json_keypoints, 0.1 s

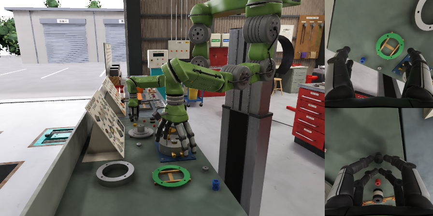R 364 -548 26, 0 0 -100, -61 -79 0, 20, tips 18 -18 146, 18 18 147, -18 6 147, -18 -9 147. L 537 238 185, 0 -1 -100, 15 -99 0, 126, tips 18 74 147, 18 -74 147, -18 -74 147, -18 74 147. Base. Camera 923 827 519, -48 -83 -28, -87 50 -1
{"right": {"points": [364.0, -548.2, 145.8, 376.2, -531.6, 25.9, 351.5, -563.7, 25.7], "thumb": [18.5, -18.3, 146.3], "index": [18.4, 18.1, 147.2], "middle": [-18.4, 5.6, 147.0], "ring": [-18.4, -8.7, 146.8]}, "left": {"points": [537.6, 238.3, 304.6, 548.0, 165.4, 184.9, 526.8, 309.9, 184.2], "thumb": [18.4, 74.0, 146.6], "index": [18.4, -74.1, 146.5], "middle": [-18.4, -74.1, 146.5], "ring": [-18.4, 74.1, 146.5]}, "base": [0.0, 0.0, 0.000]}

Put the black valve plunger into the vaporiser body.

{"right": {"points": [363.9, -548.4, 145.7, 374.9, -533.2, 25.8, 352.6, -562.2, 25.7], "thumb": [18.5, -17.6, 145.8], "index": [18.4, 14.1, 146.2], "middle": [-18.4, 2.6, 146.0], "ring": [-18.4, -6.7, 145.8]}, "left": {"points": [537.5, 238.4, 304.6, 547.9, 165.4, 185.0, 526.7, 310.0, 184.2]}, "base": [-0.1, 0.0, 0.000]}
